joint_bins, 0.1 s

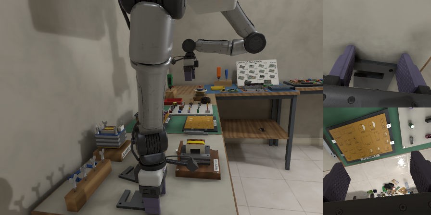R joints -42 9 1 139 7 -97 6, 143 -260 253, 0 0 -100, 1 -100 0, 94. L joints -1 58 -76 81 26 -26 65, 118 443 13, 0 0 -100, -12 99 0, 64. Torso joints 656. Base. Camera -59 857 379, 32 -92 -25, -95 -31 -7

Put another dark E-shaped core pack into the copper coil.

128 128 128 128 128 128 128 255 124 133 132 139 123 123 133 146 128 128 128 128
